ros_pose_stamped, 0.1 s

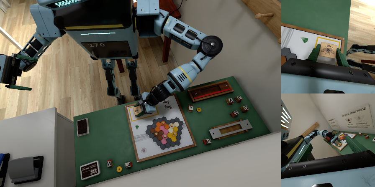R 396 -236 381, 17 98 -7, 91 -18 -38, 110. L 435 175 40, 16 -62 -77, -97 -26 1, 50. Base. Camera 727 242 847, -45 -5 -89, -1 100 -6
right_pose: {position: {x: 0.3963, y: -0.2360, z: 0.3809}, orientation: {x: -0.640, y: -0.354, z: -0.425, w: 0.533}}
right_gripper: {position: 0.1100}
left_pose: {position: {x: 0.4347, y: 0.1752, z: 0.0398}, orientation: {x: 0.747, y: -0.571, z: 0.267, w: 0.211}}
left_gripper: {position: 0.0498}
base: {forward: 0.0000, left: 0.0000, turn_left: 0.000}

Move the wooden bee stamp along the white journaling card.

right_pose: {position: {x: 0.3963, y: -0.2361, z: 0.3810}, orientation: {x: -0.640, y: -0.354, z: -0.425, w: 0.533}}
left_pose: {position: {x: 0.4347, y: 0.1752, z: 0.0358}, orientation: {x: 0.747, y: -0.571, z: 0.268, w: 0.210}}
left_gripper: {position: 0.0628}
